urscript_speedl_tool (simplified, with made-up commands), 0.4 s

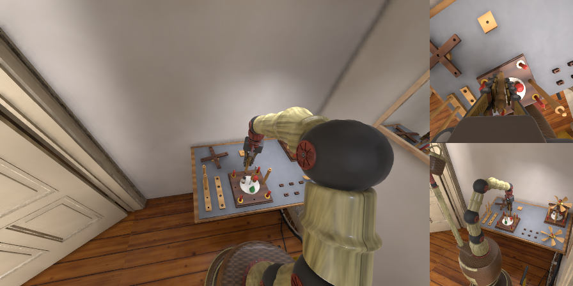R 193 676 490, 0 100 0, 96 0 -29, 15. Base. Camera 825, 0 72 69, 100 0 0

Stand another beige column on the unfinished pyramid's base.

speedl(in_tool([0.001, 0.001, 0.013, 0.00, 0.00, 0.00]), a=5)
rq_move(255)
set_base([0.000, 0.000, 0.000])
